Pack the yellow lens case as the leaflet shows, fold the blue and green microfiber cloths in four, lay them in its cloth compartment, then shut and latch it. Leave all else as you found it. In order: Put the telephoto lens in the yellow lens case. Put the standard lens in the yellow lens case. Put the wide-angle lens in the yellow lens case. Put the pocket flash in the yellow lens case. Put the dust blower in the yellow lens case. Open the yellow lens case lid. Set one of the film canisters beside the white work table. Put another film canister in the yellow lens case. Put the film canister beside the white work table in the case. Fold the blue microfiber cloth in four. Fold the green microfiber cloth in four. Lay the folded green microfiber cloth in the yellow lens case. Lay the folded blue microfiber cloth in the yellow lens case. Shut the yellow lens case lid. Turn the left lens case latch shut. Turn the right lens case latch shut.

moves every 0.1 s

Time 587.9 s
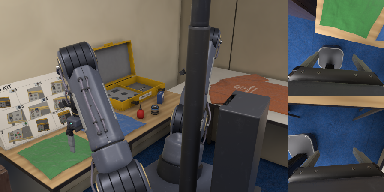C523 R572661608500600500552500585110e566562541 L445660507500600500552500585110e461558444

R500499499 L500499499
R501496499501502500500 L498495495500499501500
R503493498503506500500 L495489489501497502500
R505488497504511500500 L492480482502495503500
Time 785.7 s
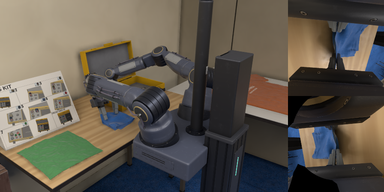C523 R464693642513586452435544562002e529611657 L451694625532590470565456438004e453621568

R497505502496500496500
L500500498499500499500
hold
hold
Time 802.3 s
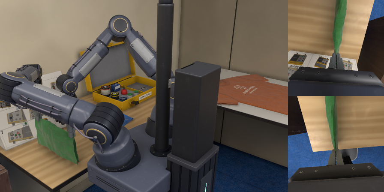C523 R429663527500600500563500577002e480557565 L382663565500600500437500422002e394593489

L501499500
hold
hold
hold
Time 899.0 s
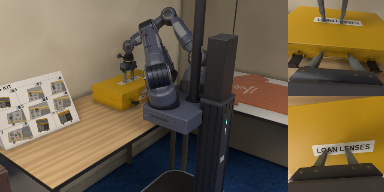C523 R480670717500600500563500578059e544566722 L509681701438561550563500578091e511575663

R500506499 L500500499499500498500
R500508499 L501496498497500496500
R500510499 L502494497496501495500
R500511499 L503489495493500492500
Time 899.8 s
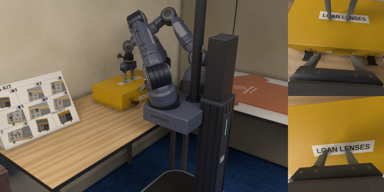C523 R480670717500600500563500578059e544566722 L508673692456582536563500577095e496562650

L480499457490500488494
L480504456491500489494
L482509460492500490494
L484514464493499492494
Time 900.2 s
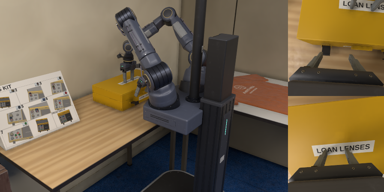C523 R480670717500600500563500578059e544566722 L500676675469592525563500577083e482557636

L487516470494499493494
L491514478496500495494
L494511485497500496494
L497506492498500498494
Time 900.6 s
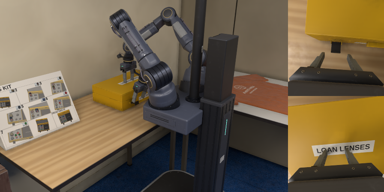C523 R480670717500600500563500578059e544566722 L496681666476595520563500578071e476559632

L499502497499500499494
L500499500500500500494
L500499500500500500494
L500500500500500500494
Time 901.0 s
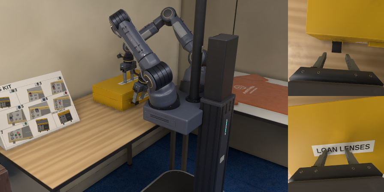C523 R480670717500600500563500578059e544566722 L496681666476595519563500577059e475559632

L500500500500500500494
L499501501500500500495
L498506502
L498512502500500500496
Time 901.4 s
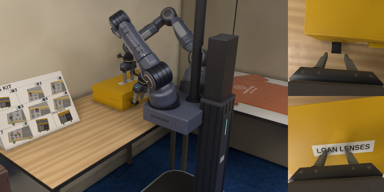C523 R480670717500600500563500578059e544566722 L496683667476595519563500577050e475560633

L497515503
L496514503500500500497
L496512502
L497510501
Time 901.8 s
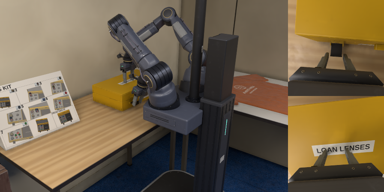C523 R480670717500600500563500578059e544566722 L494689668476595519563500577047e473566637

L498507501
L499504501
hold
L500500500500500500497
L500500499500500500497
hold
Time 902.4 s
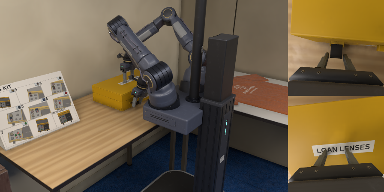C523 R480670717500600500563500578059e544566722 L494690668476595519563500578047e472568638

hold
L500500500500500500497
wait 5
L499500500
hold
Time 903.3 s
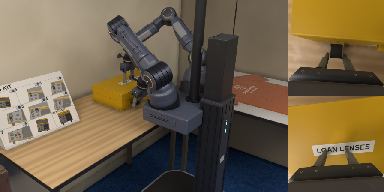C523 R480670717500600500563500578059e544566722 L494690668476595519563500577044e472568638

hold
L500500500500500500497
hold
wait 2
L500500500500500500497
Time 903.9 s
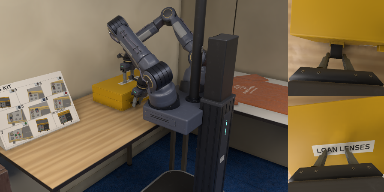C523 R480670717500600500563500578059e544566722 L494690668476595519563500578041e472568638

hold
L500500500500500500497
hold
L500500500500500500497
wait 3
L500498500
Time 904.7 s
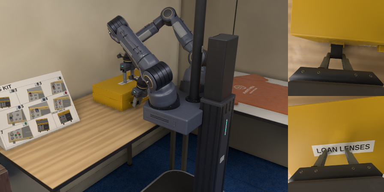C523 R480670717500600500563500578059e544566722 L494690668476595519563500578036e472568638

L500497500499500499500
L499494500498500498500
L499492501498500497500
L498491501498500498500
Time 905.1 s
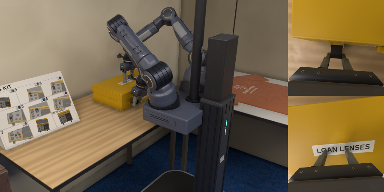C523 R480670717500600500563500578059e544566722 L494689668480596517563500578036e472566636

L497491502498500498500
L497491503498500498500
L496492503498500498500
L496493503498500498500
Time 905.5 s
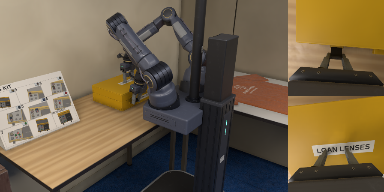C523 R480670717500600500563500578059e544566722 L493686669484598513563500578036e471563632

L495493504498500498500
L495493504498500498500
L495494505498501498500
L495495504499500498500
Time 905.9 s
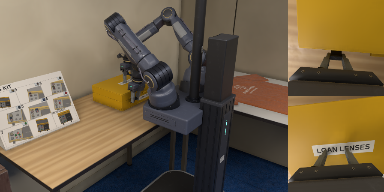C523 R480670717500600500563500578059e544566722 L491684670488599509563500578036e469563629

L496496504499500499500
hold
hold
hold
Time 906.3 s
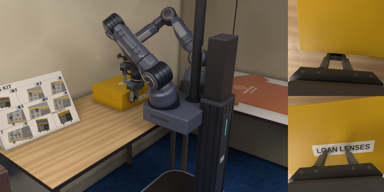C523 R480670717500600500563500578059e544566722 L490683671490599508563500578036e468563628

L498498502501500501493
L497498503500500500500
L495498504
L495497504500500500504
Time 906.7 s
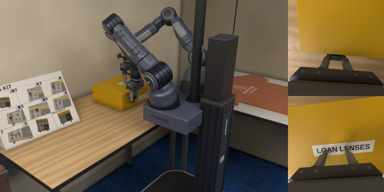C523 R480670717500600500563500578059e544566722 L490683671492599507563500578036e467564627

L494497505
L493497506500500501500
L492497506
L492497506501500501500
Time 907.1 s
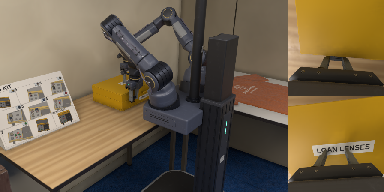C523 R480670717500600500563500578059e544566722 L489683672494600505563500578036e465565626

L493497506
hold
hold
hold
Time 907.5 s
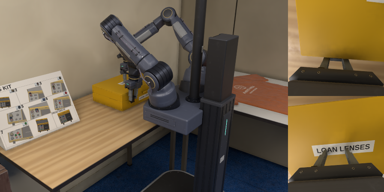C523 R480670717500600500563500578059e544566722 L489683673494600505563500578036e465565626

hold
hold
L496498504501500502492
L495498504
L494498505
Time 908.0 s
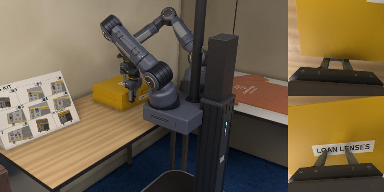C523 R480670717500600500563500578059e544566722 L488682673494600505563500578036e465565626

L494498505
L493498506
hold
L492498507
